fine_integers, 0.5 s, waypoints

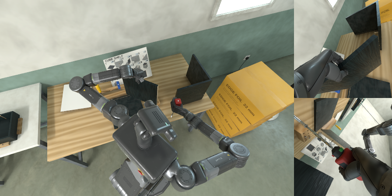R 418 122 1039, 64 77 0, -77 64 0, 0, tips 17 38 119, 21 50 121, 5 43 119, -12 46 119, -28 63 109. L 314 379 1133, 1 0 -100, -98 -19 -1, 8, tips 16 -31 124, 21 -55 125, 5 -54 125, -12 -52 122, -27 -50 109. Base. Camera -124 -146 2033, 35 37 -86, 70 -71 -2
41791,12167,103926,-6787,14598,6865,0,1746,3801,11937,2073,4959,12060,500,4338,11933,-1206,4592,11908,-2789,6315,10926,31360,37896,113311,-24184,20009,-104,826,1556,-3136,12412,2142,-5532,12543,485,-5393,12512,-1250,-5193,12154,-2672,-5029,10893,0,0,0

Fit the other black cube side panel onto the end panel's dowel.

41702,12221,104011,-6925,14522,6760,0,1775,6294,10937,1878,2744,10840,500,4308,11857,-1175,4422,11838,-2731,6211,10917,31194,37974,113642,-24344,19955,20,0,1657,-7639,9914,1842,-2644,10945,508,-4271,11911,-1174,-4658,11862,-2604,-4932,10854,120,-271,-352
